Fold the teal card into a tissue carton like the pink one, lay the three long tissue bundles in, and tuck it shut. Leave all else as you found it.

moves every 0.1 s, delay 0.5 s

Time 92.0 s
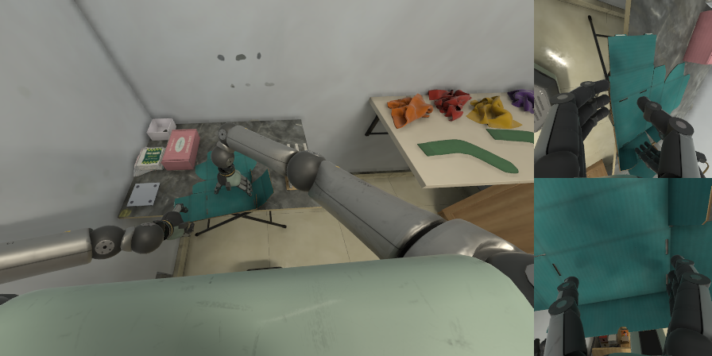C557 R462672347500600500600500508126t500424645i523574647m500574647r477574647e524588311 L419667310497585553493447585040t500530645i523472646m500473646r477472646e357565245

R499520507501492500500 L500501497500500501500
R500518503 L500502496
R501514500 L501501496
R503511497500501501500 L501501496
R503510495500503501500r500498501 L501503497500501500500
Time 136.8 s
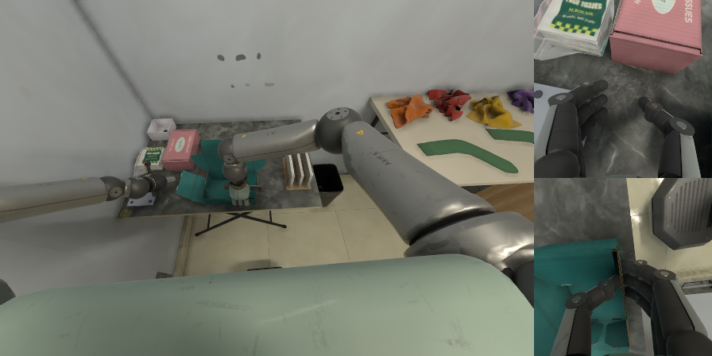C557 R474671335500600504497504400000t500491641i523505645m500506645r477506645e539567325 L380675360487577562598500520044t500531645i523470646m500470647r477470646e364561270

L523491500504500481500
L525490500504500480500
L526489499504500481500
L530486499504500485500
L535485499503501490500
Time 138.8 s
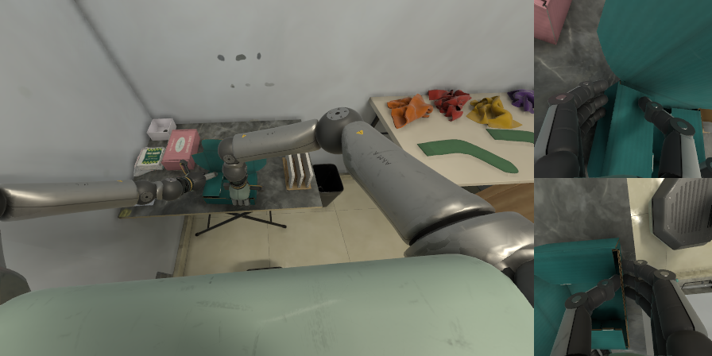C557 R474671336500600505497505400000t500491641i523505645m500506645r477506645e539567325 L433672362525571566593462505044t500532645i523470646m500470647r477468646e371567280

L500502499t500494499i500503500m500503500r500502500
L500502499500500501500t500489498i500505499m500506499r500504499
L501504501501500508500t500482495i500509498m500509498r500509498
L502506502502500515500t500475492i500512497m500512497r500514497
L502506502502500518500m500511497
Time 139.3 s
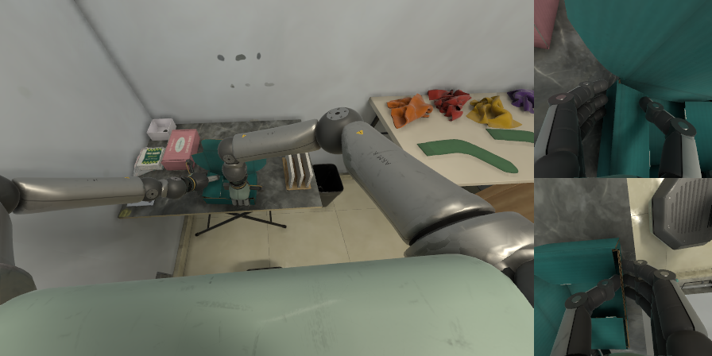C557 R474670336500600505497505400000t500491641i523505645m500506645r477506645e539567325 L433675362524573564595469499045t500533645i523470646m500470647r477469646e373567282

L501505501503500518500t500480493i500511497m500515496r500516497
L501504500503500517500i500513497m500515496r500515497
L500503499503500515500t500488496i500513497m500514497
L499503498502500513500i500514496m500514497r500510498e514503513
L499503498502500512500t500489497m500513497r500508499
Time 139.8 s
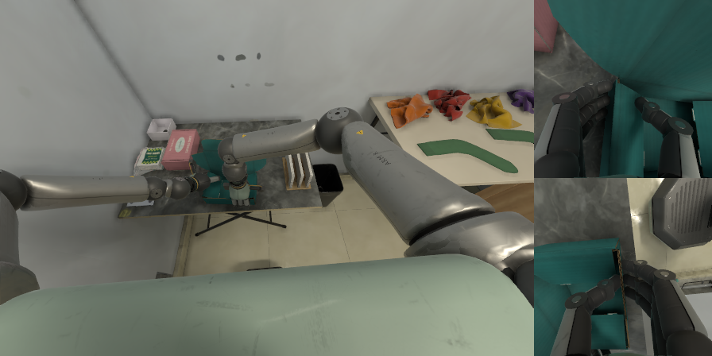C557 R474671336500600505497505400000t500491641i523505645m500506645r477506645e539567325 L433676363511575566599487498022t500517641i523480645m500478645r477476645e377568287

L498503499t500491497m500512496r500506499
Lt500493498m500511496r500504499
L498503499500500502500t500495500i500513496m500510497r500503500
Lt500497501m500508498r500501500
Lt500498501i500512496
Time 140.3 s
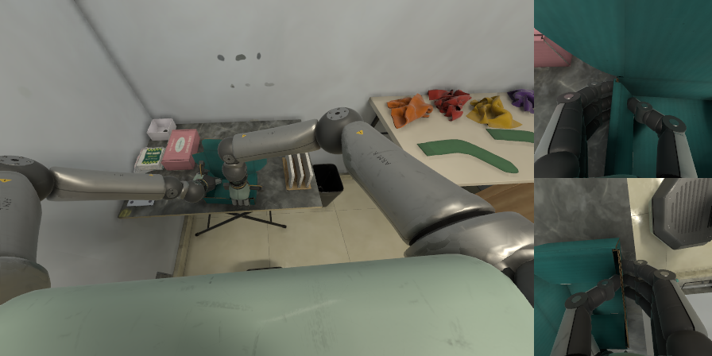C557 R474670336500600505497505400000t500491641i523505645m500505645r477506645e539567325 L432677363492571570599513499014t500514641i523480646m500482646r477483644e383569294

L498504500500501501500t500497500i500513495m500508497
L497504499502501499500t500488496i500517493m500513495r500506498
L496503498503501498500t500487495i500518492r500507497
L495503499502501495500t500484494i500520492m500515494r500509497
L494503499501500493500
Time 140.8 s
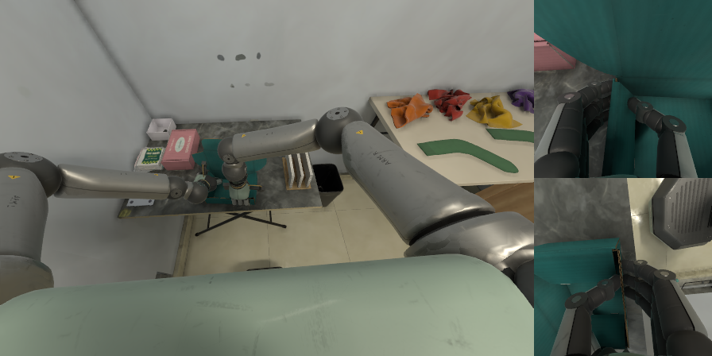C557 R474670336500600505497505400000t500491641i523505645m500505645r477506645e539567325 L432677363490571570599515499015t500515642i523480646m500482646r477483645e383569294

L494503499500500492500
L494503499500500492500
L494502499500500493500
L495502499500500494500i500514493m500512496r500507498
L495502499500500495500
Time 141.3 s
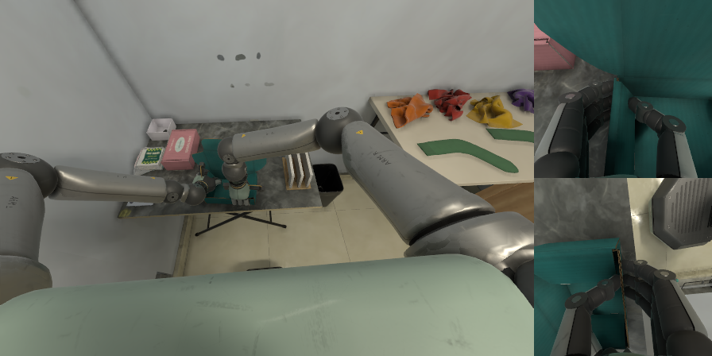C557 R474670336500600505497505400000t500491641i523505645m500505645r477506645e539567325 L431677363497569572600506498014t500516642i523483646m500484646r477484645e381568292

L496502499500500496500
hold
L497502499500499499500
Lt500481492i500511495m500510496
hold
